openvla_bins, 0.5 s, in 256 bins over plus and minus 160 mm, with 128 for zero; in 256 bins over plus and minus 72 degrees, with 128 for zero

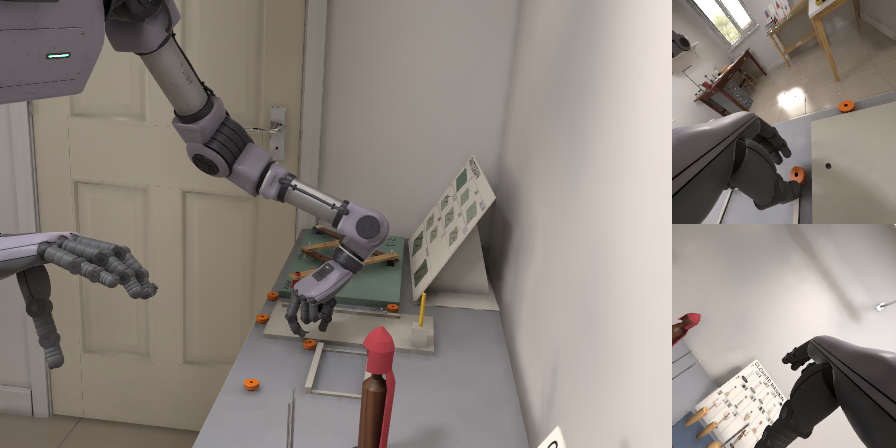R -240 99 757, 61 79 -2, 79 -61 -6, 96, tips 15 -12 123, 26 105 124, 5 106 125, -16 106 122, -40 102 103. L -48 198 1449, -6 95 31, 91 -8 40, 31, tips 15 -24 125, 23 -70 125, 5 -70 125, -11 -40 66, -27 -38 59. Base. Camera 690, 6 -95 -31

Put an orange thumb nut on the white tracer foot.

128 128 128 128 128 128 255 128 128 128 128 128 128 128 128 128 128 128 128 128 128 128 126 148 135 128 128 128 83 128 128 128 128 128 128 128 128 128 128 128 128 128 128 128 128 128 128
